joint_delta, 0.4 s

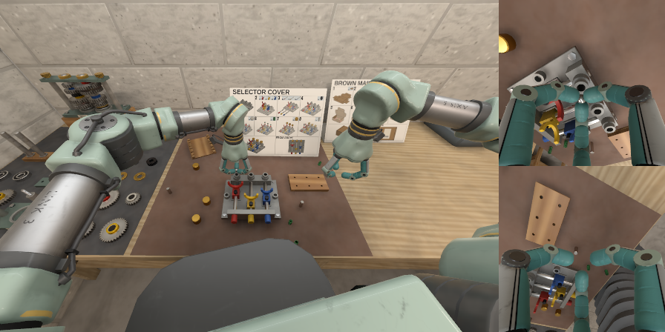R joints 109 71 -99 125 -118 114 34, 373 -351 991, 0 0 -100, -95 32 0, 24, tips 0 -20 132, 17 10 132, -17 10 133. L joints 92 1 -99 72 -116 99 28, 527 -62 904, -1 0 -100, 98 -22 -1, 8, tips 0 11 132, 11 -6 132, -11 -6 132. Torso joints 341. Base. Head -12 46. Camera 105 -20 1376, 67 -15 -72, -21 -98 0

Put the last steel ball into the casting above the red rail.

R500500500500500500500499t500500500i500500500m500500500 L492501498501496493504492t500498498i497503498m504503498 B500500500
